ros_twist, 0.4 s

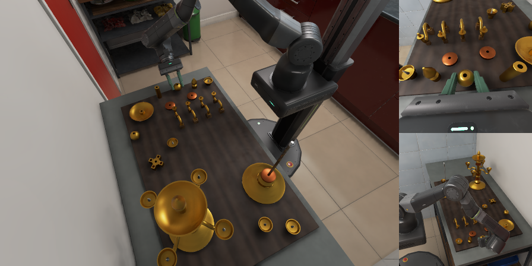R 527 -228 901, -1 75 -66, 100 1 0, 39. Base. Camera 686 476 1581, -18 -51 -84, -92 40 -4

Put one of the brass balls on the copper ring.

twist: {linear: {x: -0.038, y: 0.168, z: 0.137}, angular: {x: 0.00, y: 0.00, z: 0.00}}
gripper: {position: 0.029}
cmd_vel: {linear: {x: 0.000, y: 0.000}, angular: {z: 0.000}}
